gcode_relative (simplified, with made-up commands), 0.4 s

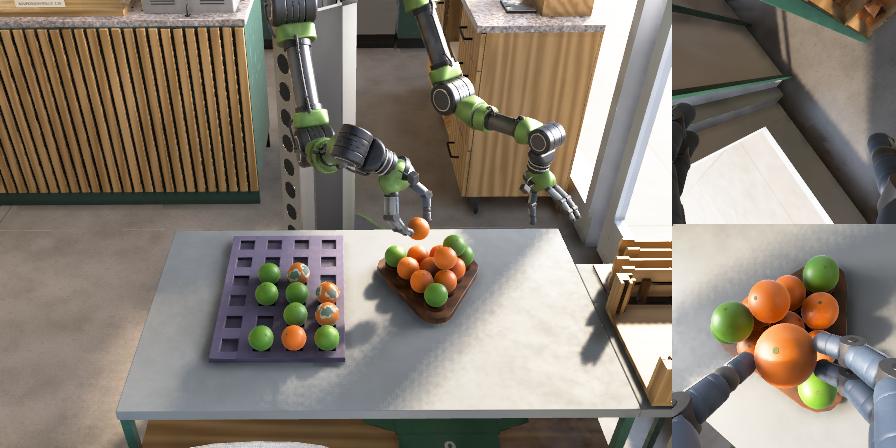R 669 -309 917, 49 12 -86, -1 -99 -15, 43, tips 0 -30 145, 12 30 147, -12 30 146. L 687 221 704, 57 0 -82, -82 0 -57, 126, tips 0 75 145, 12 -74 147, -12 -74 147. Camera 1500 -1181 1781, -64 50 -59, 62 79 -1

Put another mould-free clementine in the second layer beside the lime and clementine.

T1 G91 G1 X1.2 Y10.9 Z-3.1 A0.3 B-0.3 C2.3 S27.9
T2 G91 G1 X0.0 Y0.4 Z-0.2
